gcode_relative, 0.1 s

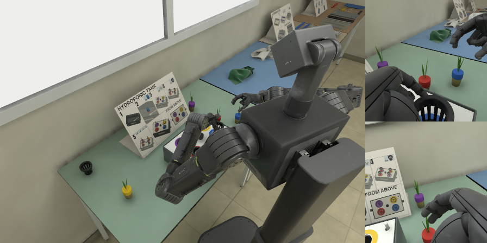R 444 -140 202, 11 76 -65, 99 -14 0, 54, tips 12 6 105, 20 72 105, 5 72 105, -8 34 56, -18 33 50. L 394 3 168, -22 -61 -76, -94 33 0, 35, tips 13 -8 105, 13 -71 105, 5 -38 53, -9 -35 47, -18 -35 42. Base. Camera -264 518 947, 66 -32 -68, -44 -90 0

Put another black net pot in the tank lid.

T2 G91 G1 X-0.9 Y0.4 Z-7.0 A0.0 B0.0 C0.0 S19.1
